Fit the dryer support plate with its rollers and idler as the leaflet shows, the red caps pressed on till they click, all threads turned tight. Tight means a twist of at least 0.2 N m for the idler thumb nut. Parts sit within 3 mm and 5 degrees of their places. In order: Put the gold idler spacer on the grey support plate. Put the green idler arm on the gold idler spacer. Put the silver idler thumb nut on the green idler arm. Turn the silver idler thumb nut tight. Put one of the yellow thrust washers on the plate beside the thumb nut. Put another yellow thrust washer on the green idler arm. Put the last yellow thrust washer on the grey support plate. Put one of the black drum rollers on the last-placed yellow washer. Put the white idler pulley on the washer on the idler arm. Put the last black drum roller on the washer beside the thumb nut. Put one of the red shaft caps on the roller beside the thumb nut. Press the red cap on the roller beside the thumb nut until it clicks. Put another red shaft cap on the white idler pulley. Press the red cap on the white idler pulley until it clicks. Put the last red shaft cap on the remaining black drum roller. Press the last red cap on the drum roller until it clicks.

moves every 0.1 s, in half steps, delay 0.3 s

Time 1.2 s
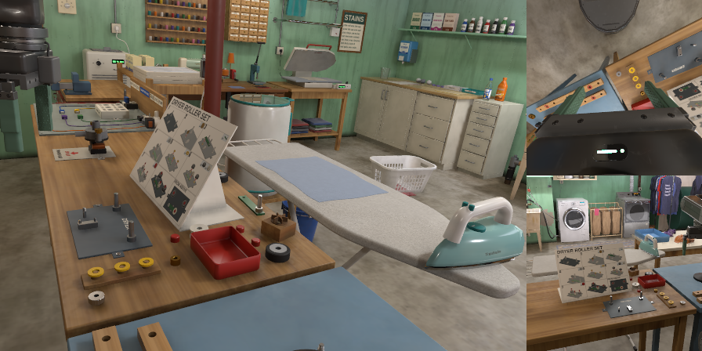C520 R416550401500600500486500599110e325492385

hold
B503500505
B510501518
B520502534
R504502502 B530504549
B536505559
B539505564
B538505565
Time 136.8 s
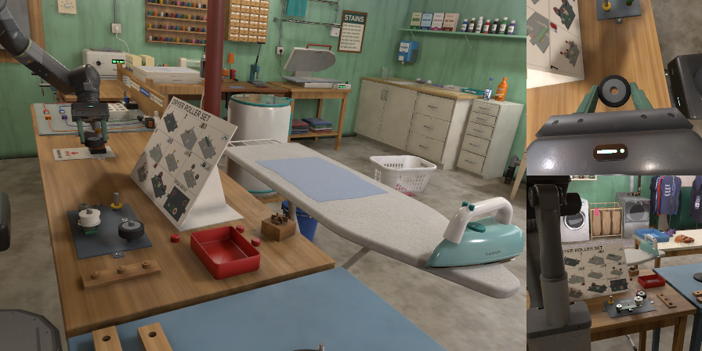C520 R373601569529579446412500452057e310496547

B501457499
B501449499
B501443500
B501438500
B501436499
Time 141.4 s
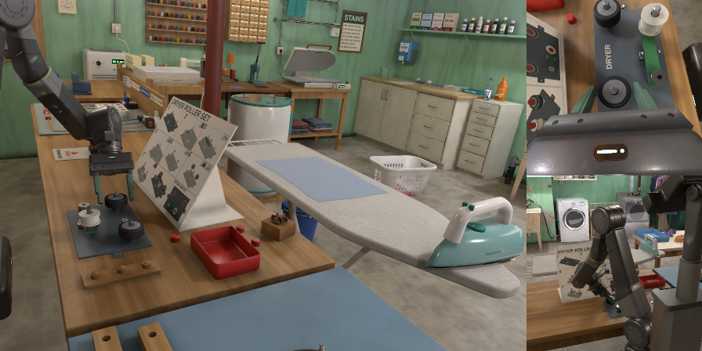C520 R412619501529579446412499452069e356501490

R528426480514500506500
R550452463523500514500
R564478454527500516500
R565496453530500516500
R566506454532500515500
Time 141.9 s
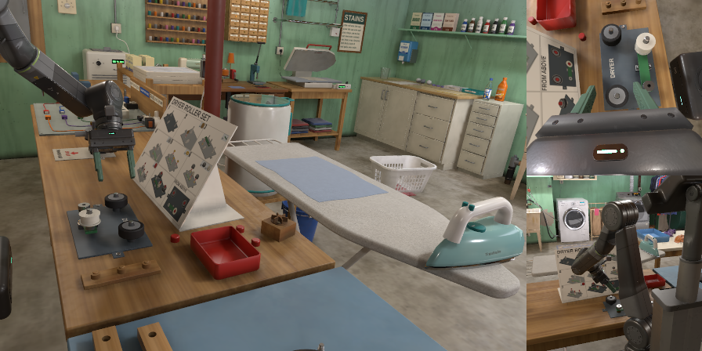C520 R417600498526584452412500452062e351495474

R566506454532500515500
R565506456530500516500
R565508456530500516500
R566510454529498514500
R567512451525498513500
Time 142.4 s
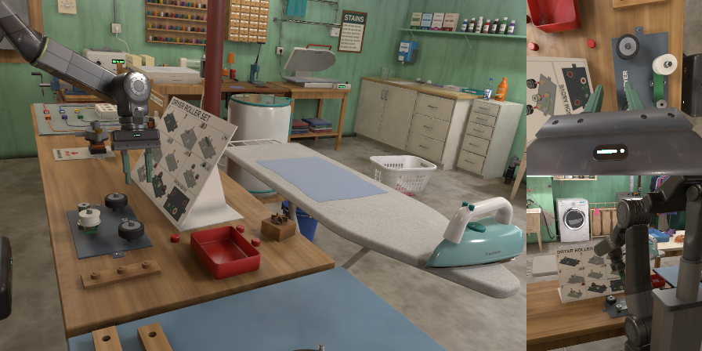C520 R435600486511597479412500453040e358495467

R565522450515500508500
R561536454
R538550471
R513554488
R500544497
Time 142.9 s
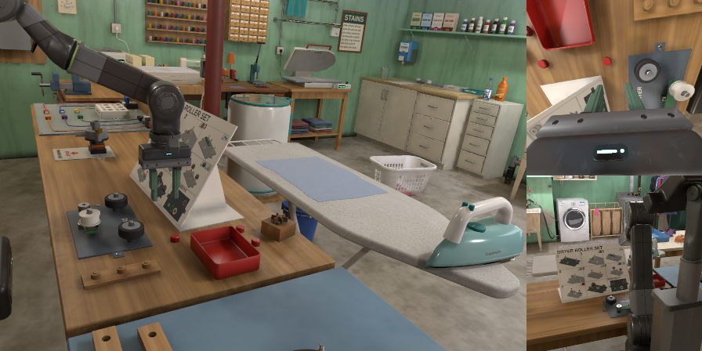C520 R454605472499600501412500452040e376501464

R497528500
R497512500
hold
hold
hold
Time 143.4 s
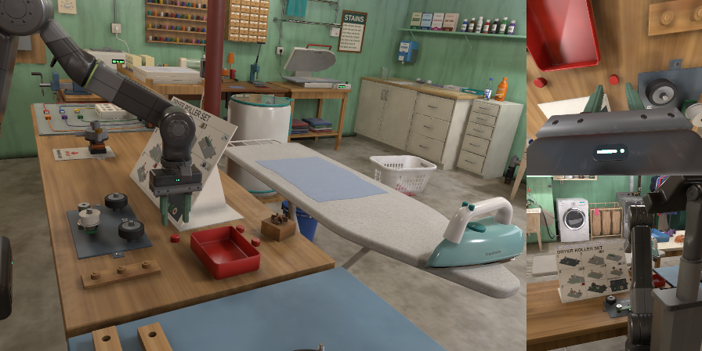C520 R458617470500600500412500452040e383504465

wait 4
R496512501
R496524501
R499532501
R500536500
R497532500
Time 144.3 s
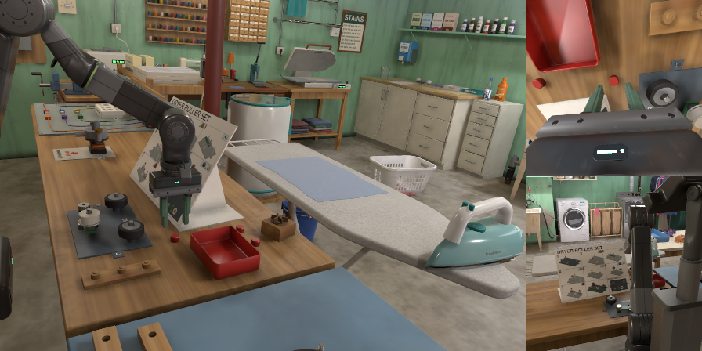C520 R457619470500600500412500452040e384504466

R497520500
R497508500
hold
hold
R499498499500500500460
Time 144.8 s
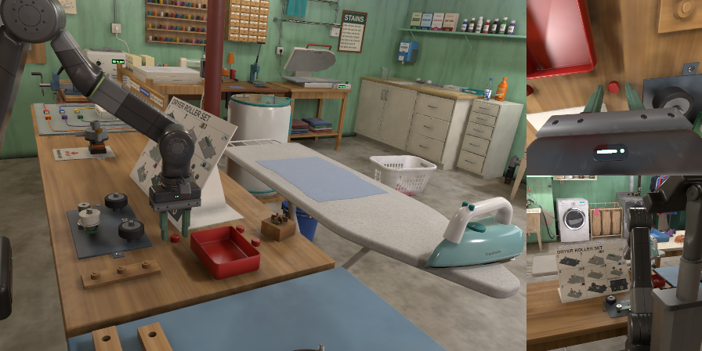C520 R457626470500600500412500452040e388507467

hold
hold
hold
hold
hold
hold
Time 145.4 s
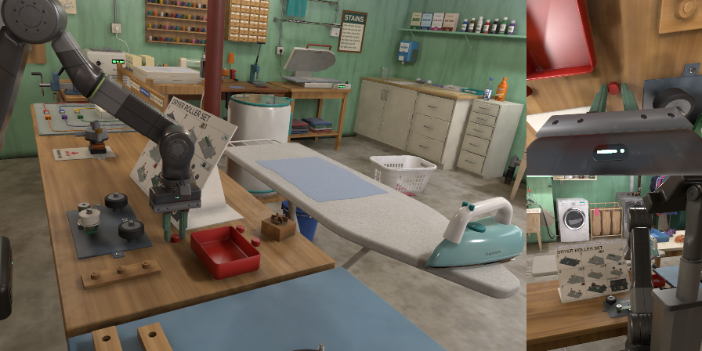C520 R457626470500600500412500452021e388507467

hold
R499478501
R494452503
R482428510
R470414521
R454418533
R438434542
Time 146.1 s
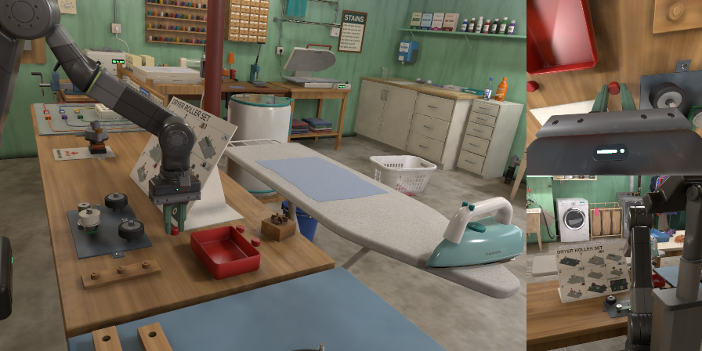C520 R456617471500600500412500452021e382503466

R425460554
R414484560
R413494562
R413492562
R416488559
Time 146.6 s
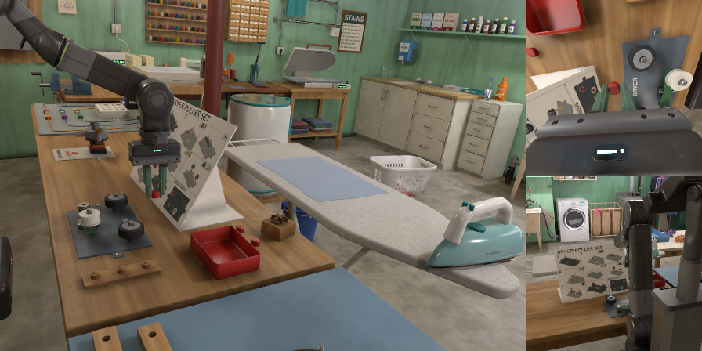C520 R438603484500600500412500452021e362496465

R419486556
R431494548
R445506538
R467516524
R484520512
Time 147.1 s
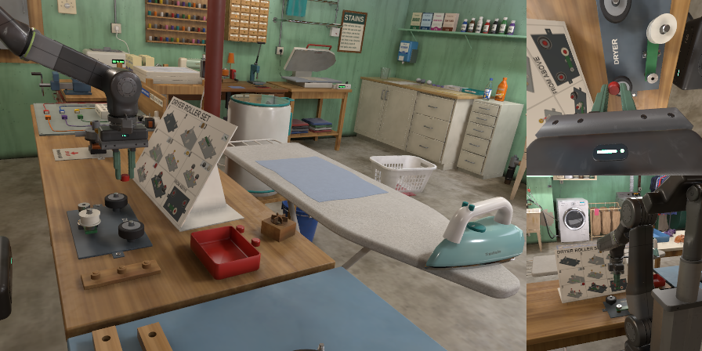C520 R416600499500600500412500452021e347493462

R493514504
hold
hold
hold
hold
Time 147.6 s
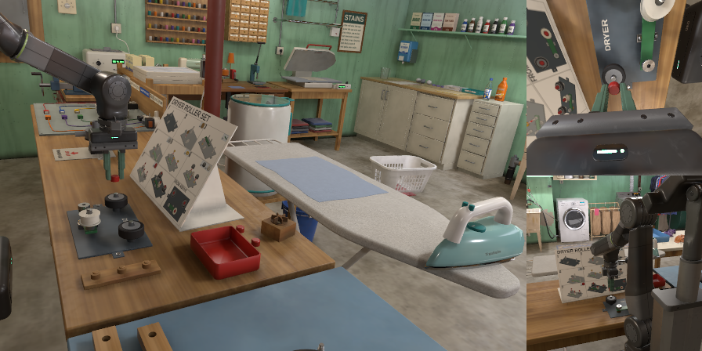C520 R411604503500600500412500452021e346493463

R501500499
hold
R501500499
hold
R500500500
hold
R500508500
R499522499
R499532499
R500534500
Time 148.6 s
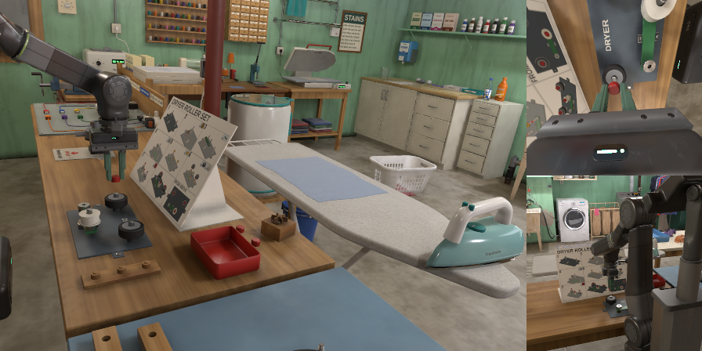C520 R412605503500600500412500452021e347493464

R500530500
R499522499
R499516499
R499516499
R499516499
